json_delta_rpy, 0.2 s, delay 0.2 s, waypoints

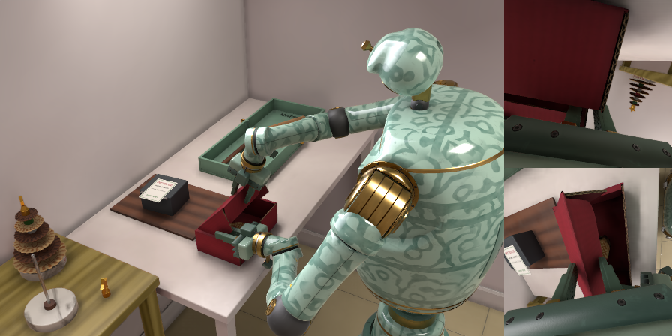R 528 -9 157, 34 0 -94, -94 0 -34, 36. L 527 101 96, 99 -4 -11, 4 100 3, 18. Base. Camera -167 1039 1048, 45 -72 -54, -86 -51 -4

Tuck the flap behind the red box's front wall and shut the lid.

{"right": {"position": {"x": 0.4, "y": -0.1, "z": 0.0}, "rotation": {"roll": 0.0, "pitch": -0.1, "yaw": -0.1}, "grip": 0.32}, "left": {"position": {"x": -60.5, "y": 1.7, "z": 6.8}, "rotation": {"roll": 0.0, "pitch": 0.5, "yaw": -0.2}}, "base": {"forward": 0.1, "left": 0.1, "turn_left": 0.0}}
